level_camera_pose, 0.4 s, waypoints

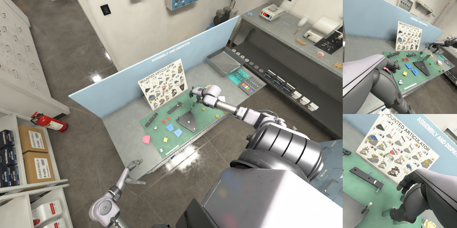R 186 791 486, 0 100 0, -61 0 79, 48, tips 15 16 124, 23 79 126, 5 79 125, -11 40 66, -27 38 59. L -165 718 -37, 82 55 16, 32 -21 -92, 96, tips 15 12 123, 26 -105 124, 5 -106 125, -16 -106 122, -40 -102 103. Base. Head -48 66. Camera 962, 0 91 41, 100 0 0
R546698372500600500439500579048t500500500i500500500m500500500r500500500l500500500 L459679241582555516532479408096t500500500i500500500m500500500r500500500l500500500 B500500500 E500500

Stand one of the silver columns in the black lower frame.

R552708376500600500442500582037i500496500m500498500r500500501l500501499 L459680241
